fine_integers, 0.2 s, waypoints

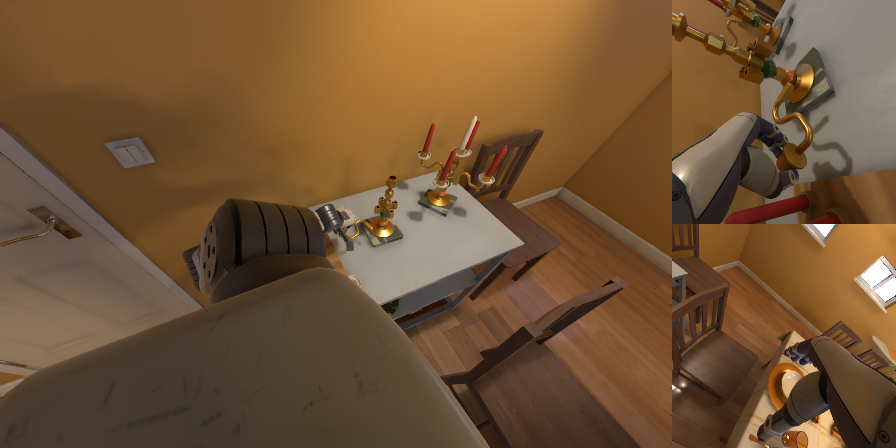R 486 -364 1316, 1 1 -100, 100 3 2, 96, tips 15 -12 123, 21 106 124, 4 106 125, -13 107 122, -28 104 102. L 329 591 880, -10 35 -93, -96 -27 0, 22, tips 15 -26 124, 22 -64 126, 4 -63 125, -10 -41 57, -21 -41 51. Base. Head 66 50. Camera 81 70 1601, 26 59 -77, 92 -40 0
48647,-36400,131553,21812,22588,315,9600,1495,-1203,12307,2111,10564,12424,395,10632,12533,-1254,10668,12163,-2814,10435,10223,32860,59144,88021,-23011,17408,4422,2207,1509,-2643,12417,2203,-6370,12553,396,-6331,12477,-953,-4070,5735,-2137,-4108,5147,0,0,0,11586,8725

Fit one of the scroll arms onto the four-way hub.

48671,-36380,131547,21811,22589,306,9600,1492,-1200,12307,2112,10562,12425,393,10631,12533,-1256,10666,12164,-2815,10434,10224,32923,59166,87988,-23019,17420,4400,714,2000,-6545,10709,2020,-4372,11773,496,-4430,11677,-1039,-4098,5708,-2137,-4208,5047,-5,3,3,11575,8723
